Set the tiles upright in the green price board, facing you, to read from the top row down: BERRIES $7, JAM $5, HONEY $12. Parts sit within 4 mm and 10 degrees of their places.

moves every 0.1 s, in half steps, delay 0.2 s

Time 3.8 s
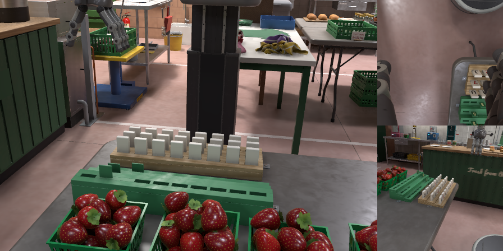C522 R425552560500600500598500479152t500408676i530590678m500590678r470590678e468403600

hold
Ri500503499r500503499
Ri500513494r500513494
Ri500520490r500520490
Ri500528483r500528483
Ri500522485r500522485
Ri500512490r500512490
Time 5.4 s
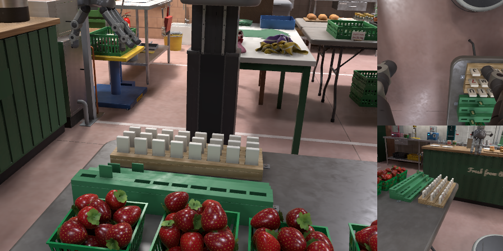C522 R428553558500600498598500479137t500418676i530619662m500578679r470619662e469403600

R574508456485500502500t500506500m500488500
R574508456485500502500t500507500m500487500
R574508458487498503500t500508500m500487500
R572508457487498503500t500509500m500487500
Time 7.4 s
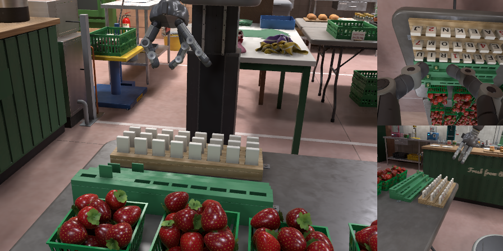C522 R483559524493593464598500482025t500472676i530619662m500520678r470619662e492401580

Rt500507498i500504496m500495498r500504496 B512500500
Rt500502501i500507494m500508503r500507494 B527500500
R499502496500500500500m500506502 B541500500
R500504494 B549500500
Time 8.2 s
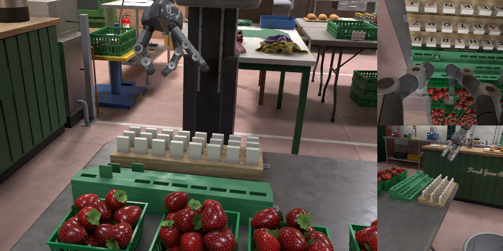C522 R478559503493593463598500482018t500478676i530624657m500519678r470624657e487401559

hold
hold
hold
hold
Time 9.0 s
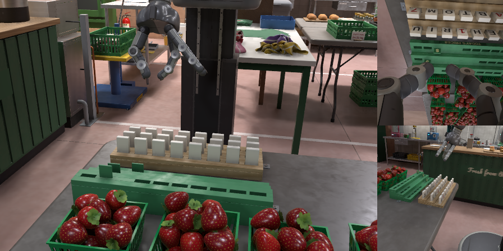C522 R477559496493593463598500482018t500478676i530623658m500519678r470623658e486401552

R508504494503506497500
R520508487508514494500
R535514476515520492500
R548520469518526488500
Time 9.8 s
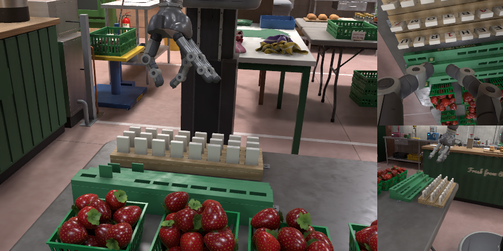C522 R488564489496598479591495459018t500478676i530623659m500519678r470623659e502405539

R553522467522530494500
R548520468520530495500
R538516475516530496500
R525512484511532497500
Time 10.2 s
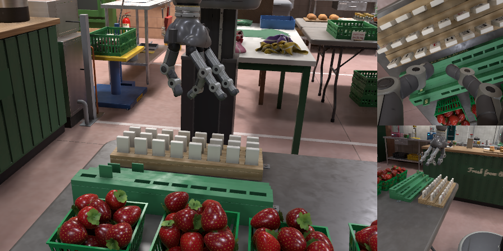C522 R500569482499600496579498438018t500478676i530623659m500519678r470623659e516414529

R510506492506544500500
R502502499501558502500
R500500500499578502500e540508498
R500498500499594502500
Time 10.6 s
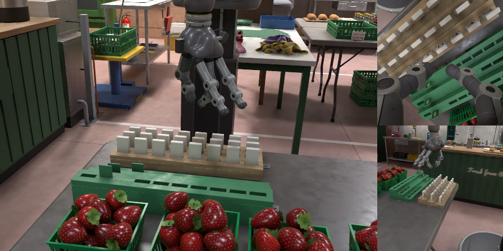C522 R504571479501600504561503421018t500478676i530623659m500519678r470623659e522418526

R500500500501600504500
R499500502501602504500
R500500500499600504500
R499500502501600504500
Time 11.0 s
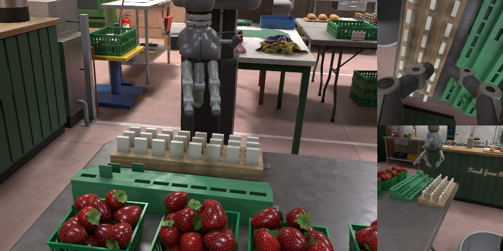C522 R504571479501600504488504401018t500478676i530623659m500519678r470623659e534421525

R499500502501602504500
R501500498499602504500e554526500
R500500500501602504500
R500500500501602504500
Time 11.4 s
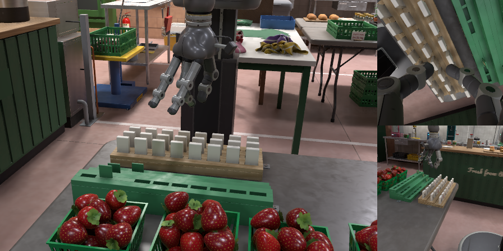C522 R504570479501600504428503431018t500478676i530623659m500519678r470623659e542424525

R500500500499600504500
R499502502499600504500e547536502
R499502502501602502500
R500500500501602502500
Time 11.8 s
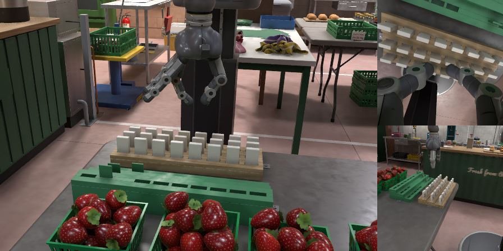C522 R504570479500600503400500502018t500478676i530623659m500519678r470623659e553431525

R499500498501602504500
R500500500501598504500e545544504
R500500500499584504500
R500502500499566502500
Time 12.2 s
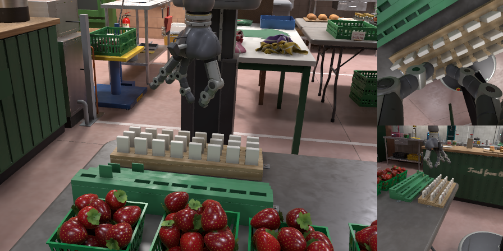C522 R504571479501600504431498572018t500478676i530623659m500519678r470623659e563439526

R499508502499550502500
R498516501499540502500
R500530500500536500500
R500546500502534501500
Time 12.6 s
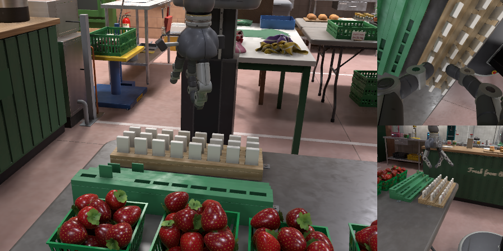C522 R504572479501600503482497598018t500478676i530623659m500519678r470623659e570448526

R500558500501532502500
R500564500499528502500
R500558500498522501500e503556488
R500550500498516499500
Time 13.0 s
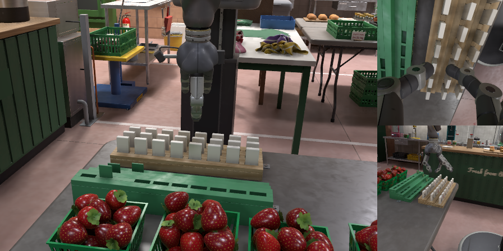C522 R504582479501600504507496600018t500478676i530623659m500519678r470623659e571459523

R500536500500510500500
R499522502
hold
hold
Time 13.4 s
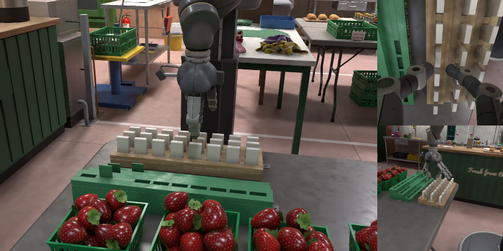C522 R504592479501600504518496598018t500478676i530623659m500519678r470623659e571466522

hold
hold
R499518498
R499534498
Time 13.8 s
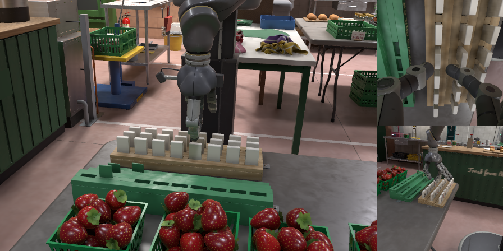C522 R504593479501600504518496598018t500478676i530623659m500519678r470623659e571467522

R499536498
R500530500
R500520500
R498514499
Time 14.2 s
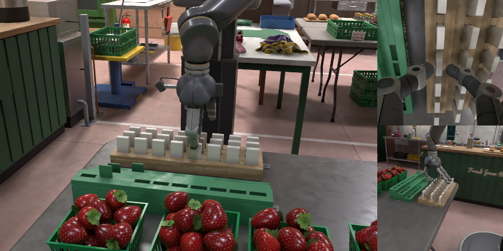C522 R504600479501600504518496598018t500478676i530623659m500519678r470623659e570472520

hold
hold
Rt500504500i500502498m500496500r500502498
Rm500495500
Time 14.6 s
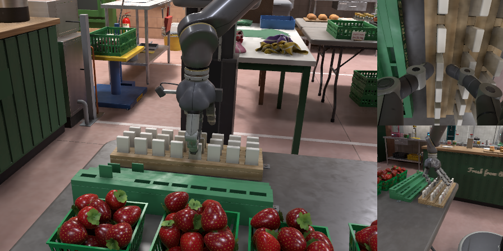C522 R504602479501600504518496598018t500478676i530623659m500519678r470623659e569473520

Rt500504500m500495500
Rt500504500m500495500
Rt500501500m500495500
Ri500502498m500498499r500502498
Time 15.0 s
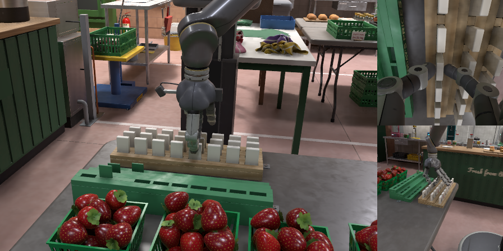C522 R504602479501600504518496598009t500482676i530622659m500515679r470622660e569473520

R499498502i500501499r500501499
R500488500
R500470500i500501499m500499499r500501499
R502444499e509464511
R505420495e514446518
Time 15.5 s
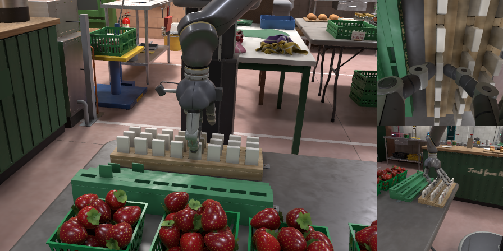C522 R504601479501600504518496598010t500481676i530621661m500514678r470621661e569472520

R521414483e516444523
R538424467e522456527
R560458448e523490521
R574496435
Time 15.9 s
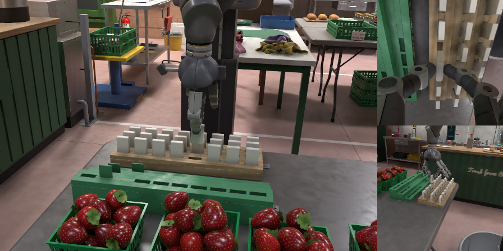C522 R506585477501600503518497598010t500481676i530620662m500515678r470620662e572462524

R577524432
R579536432502500499500
R579542432
R574544435
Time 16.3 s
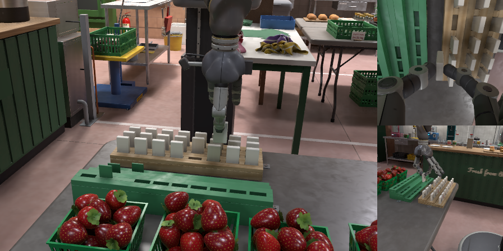C522 R521582464500600504518496598010t500481676i530620662m500515678r470619662e576464526

R563552445
R549558457m500499500
R525550476
R508536492498498499500
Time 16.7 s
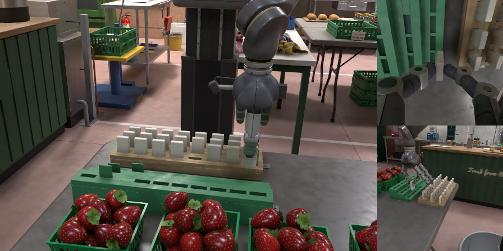C522 R537592451501600506518494598010t500481676i530620662m500515678r470619662e576476524

R500518500m500498499
R498506501
hold
hold
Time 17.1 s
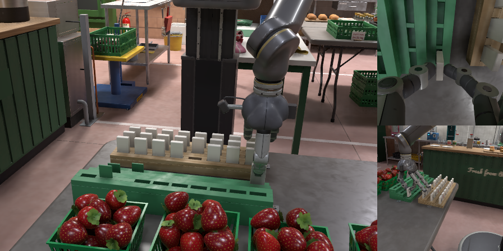C522 R540600447500600505518495598010t500481676i530620662m500515678r470619662e574483523

R501504498
R499508498
R499514498
R500516500
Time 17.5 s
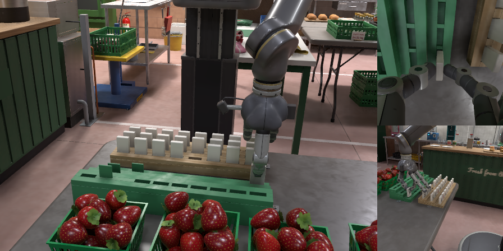C522 R540601447501600505518495598010t500481676i530620662m500515678r470619662e574483523

R500516500e498514499
R500512500e501514502
hold
R500502500
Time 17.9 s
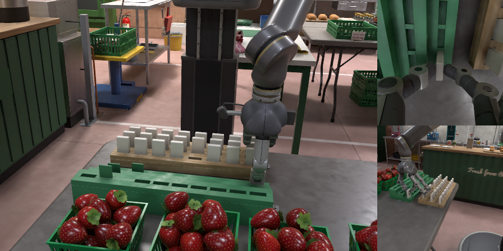C522 R540604447501600505518495598010t500481676i530620662m500515678r470619662e573485522

hold
hold
Ri500502498m500499500r500502498
R499502502i500501499r500501499
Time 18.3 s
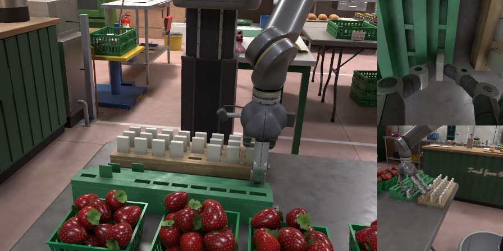C522 R540605447501600505518495598010t500481676i530620662m500514678r470619662e573487522

Rt500499500i500501500m500501500r500501500
R500498500t500497500m500502500
R500486500t500496500m500504500
R497472503i500501500r500501500
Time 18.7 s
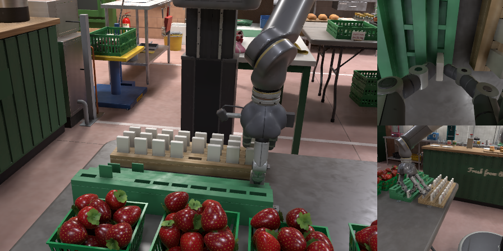C522 R540605447501600505518495598010t500481676i530618663m500515678r470618663e573487523

R482460514t500499500i500503498m500503500r500503498
R463454529i500504497r500504497
R441464548
R427480563500500500500i500503497r500503497e505462505
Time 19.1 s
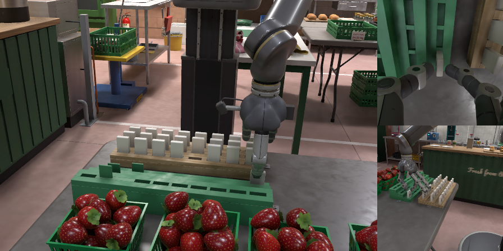C522 R539600448501600505518495598017t500478676i530621661m500518678r470620661e575482523

R421494570e499470502
R418498571500500500500i500503497r500503497e491474495
R417500571500500500500i500504496r500504496e486476492
R419498569e482480489
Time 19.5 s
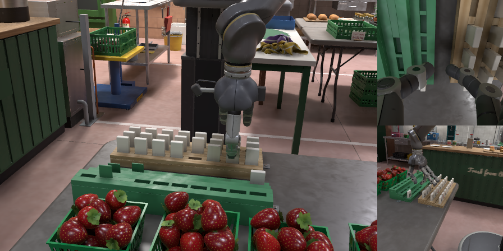C522 R522594463501600504518496598018t500478676i530621660m500519678r470621660e574472524

R419498569499500502500
R419498569i500503497r500503497
R417498571
R419500569498500499500
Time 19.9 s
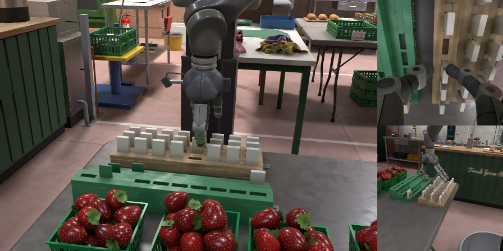C522 R506594476501600503517497598018t500478676i530622660m500519678r470622660e571468522

R424506564e463498477
R435510555i500503497r500503497
R457514536
R476516520
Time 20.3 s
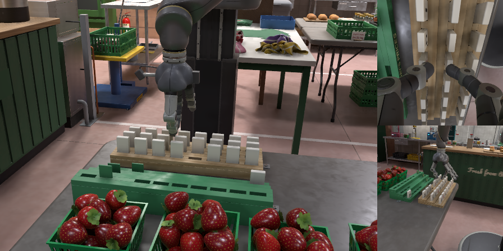C522 R487595493501600501517499599018t500478676i530621661m500519678r470621661e560466515

R492512508i500503497r500503497
R499504502
Ri500503497r500503497
Ri500503497r500506494
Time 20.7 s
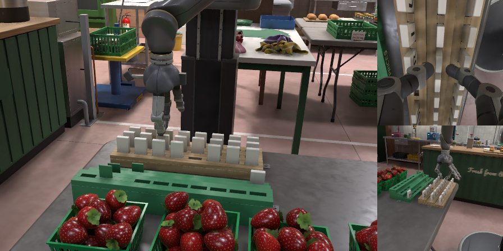C522 R482598497501600501517498598018t500478676i530619662m500519678r470619662e557468513

R500502500i500503497
R500512500i500503497
R500522500
R500524500i500505496
